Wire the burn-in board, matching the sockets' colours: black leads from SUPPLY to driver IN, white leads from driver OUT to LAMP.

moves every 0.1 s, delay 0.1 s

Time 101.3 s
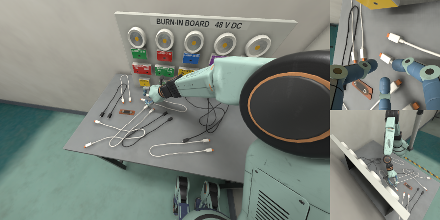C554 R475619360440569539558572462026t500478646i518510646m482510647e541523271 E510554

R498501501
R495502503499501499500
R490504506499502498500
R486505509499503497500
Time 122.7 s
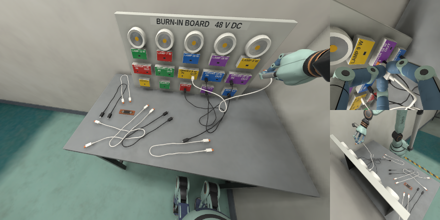C554 R600562340517567573483575436006t500493641i512504644m487503644e545504221 E510554

R524497504
R515498502500501499500i482496491
R507498501
hold
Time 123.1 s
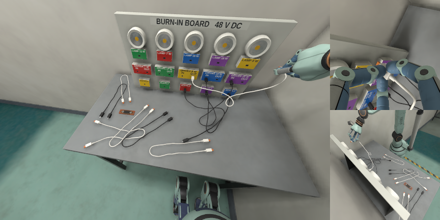C554 R612560342521567571479574437006t500493641i512504644m487503644e548505227 E510554

Ri482495490m521497488
hold
Rm521498488
hold
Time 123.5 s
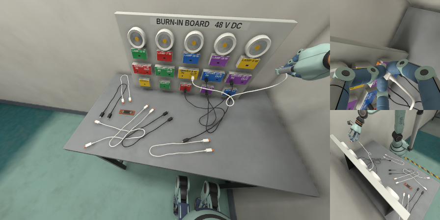C554 R612560342522567571479575437006t500493641i512504644m487503644e548505228 E510554

hold
B499502500
B498507500
B495515500
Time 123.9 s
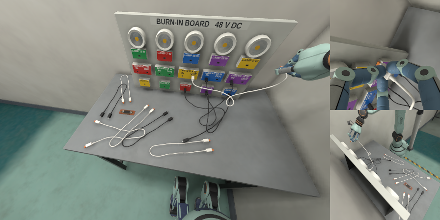C554 R612560342522567571479575437005t500493641i512504644m487503644e548505227 E510554

B493523500
B491528500
R499500500i482494490 B490530500
B490530500
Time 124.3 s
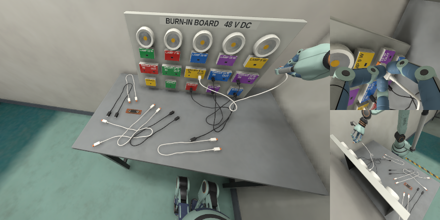C554 R612560342522567571479575437005t500493641i512504644m487503644e550505228 E510554

Rm522498488 B491526500
B493520500
B496513500
hold
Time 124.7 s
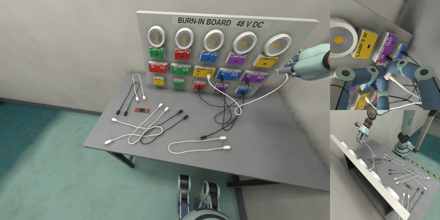C554 R612560342522567571480575437005t500493641i512504644m487503644e549505228 E510554

hold
hold
hold
Rm522498488
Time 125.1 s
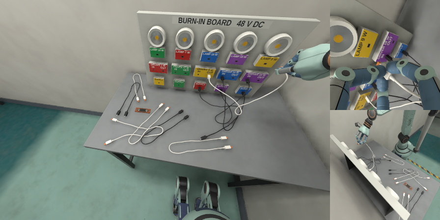C554 R612560342522567571479575437005t500493641i512504644m487503644e548505228 E510554

Ri482495490
hold
Rt500503499
hold
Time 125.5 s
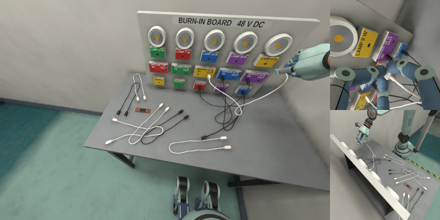C554 R612560342522567571479575437005t500493641i512504644m487503644e548505228 E510554

hold
Rt500503498
R500500501
R500502504
R500506510
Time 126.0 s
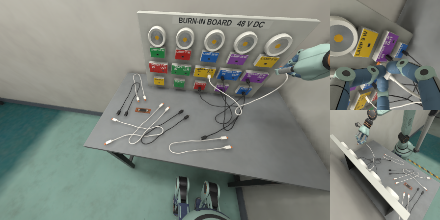C554 R612560343522567571479575437005t500493642i512504644m487503644e548505228 E510554

R502511518
R503514525
R504516527
R504515526
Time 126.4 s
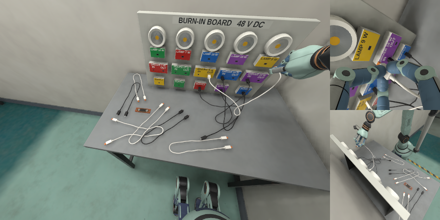C554 R613565350522567571479574436005t500493642i512504644m487503644e552506233 E510554

R504511519
R502507511
R500503504
R500500501
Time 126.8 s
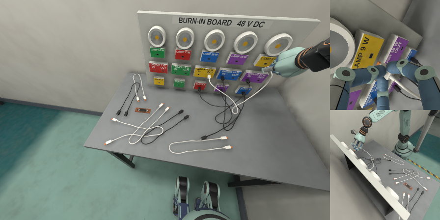C554 R614570358522567571479574436005t500493642i512504644m487503644e557507240 E510554

Rm522498487
hold
R500500501t500506496i477492485m526496483
R501499504500499500500t500510494i473490481m530493479
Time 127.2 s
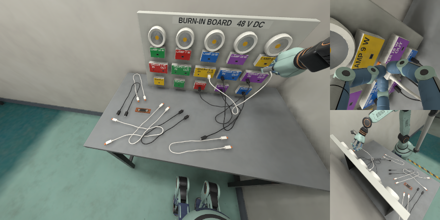C554 R614570359522567571479575437005t500493642i512504644m487503644e557508241 E510554

R503499507500498500500t500510494i472489480m531492478
R504499508500498500500t500510494m531492477
R504499507500498500500
R502499506i472490480
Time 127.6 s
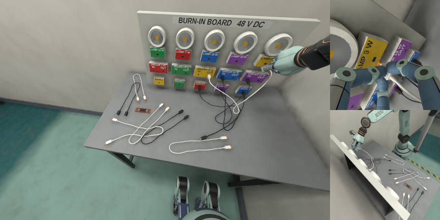C554 R615570361520567572481574436004t500495641i512504643m487503644e558508243 E510554

R501500505
R501499505t500509494
R501499504
R500501503
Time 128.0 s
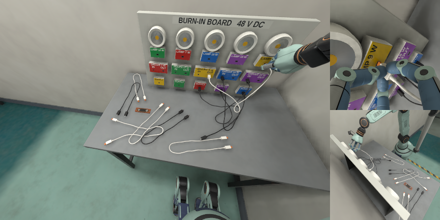C554 R616569364519567572481575436004t500495641i512504643m487503644e560509245 E510554

R500501504
R501502507t500508495m532492476
R502502508
R503503509t500507496
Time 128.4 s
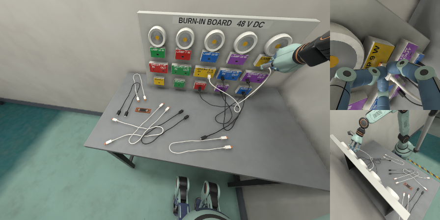C554 R616569365519567572482575436004t500496640i511504643m488504644e560509246 E510554

R503504511m531492477
R504504513
R504504512t500506497
R504504511t500508494i474486481m527486480
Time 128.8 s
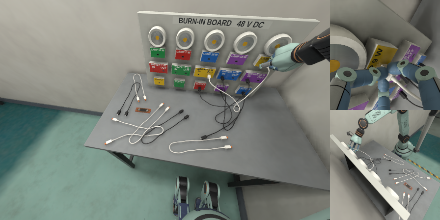C553 R616570367519567572482574436003t500497639i511506643m487505644e562510249 E510554

Rt500507495
hold
Ri475485481
hold
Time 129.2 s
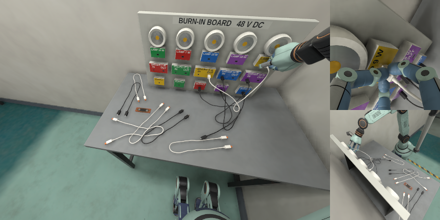C553 R617570368519567572482574436003t500498638i511507643m487506644e562510249 E510554

R503504509t500505497i481489488m520490487
R502503506t500501499i494497497m506497497
R502502502t500499500i501500500m499501500
R501502499t500497500i502501500m497501500
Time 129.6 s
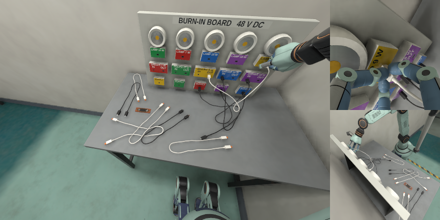C553 R616570367519567572482574436004t500498639i511507643m487506644e561510249 E510554

R500501496t500497500
R499499491
R497495486m500501500
R495487480m501501500
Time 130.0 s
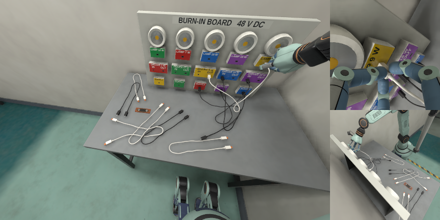C554 R616569364519567572481575436010t500495639i513508643m483507644e560509246 E510554

R494482478t500496502i500500501
R496488486t500491505i503502502m500502501
Rt500489506i504502502m498502502
Rt500490505i504502502m498502502
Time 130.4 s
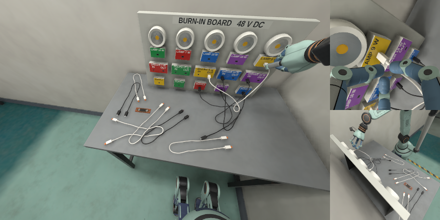C554 R614564357520566572482575436015t500488642i515509645m484508645e556507239 E510554

R500500500t500493503
R499499499m499501501
R499497496t500498501
R498493492501500499500
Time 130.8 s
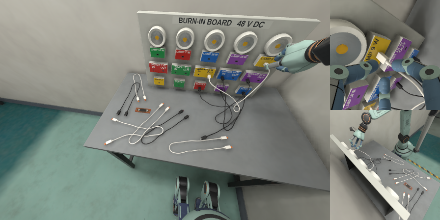C554 R614564357519567572481575436025t500480646i518510646m482510647e556507239 E510554

R494487485502501498500t500499500
R488483478503501499500
R476484473504500500500
R466490473506500501500
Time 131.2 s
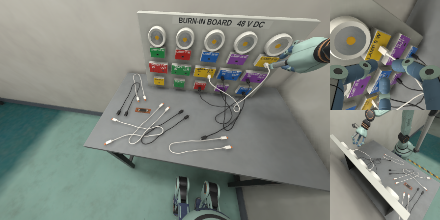C554 R610558349521563574482577439026t500479646i518510646m482510647e551505232 E510554

R457502480508500503500
R453514489509500506500
R451522495508500508500
R452524498507500508500
